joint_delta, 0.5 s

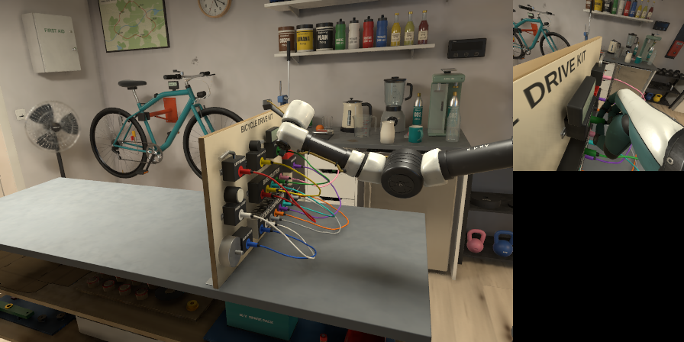R joints 59 38 51 -28 -87 98, 505 -714 268, 35 -38 -86, -54 -83 15, 1, tips 13 35 105, 18 58 108, 6 45 62, -10 43 56, -22 42 51. Torso joints 359. Base. Camera 672 433 560, -7 -96 -29, -99 8 -5

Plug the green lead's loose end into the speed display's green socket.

R494503520506485492509t503495501i499507499m500498510r500498506l500498504 B500500500
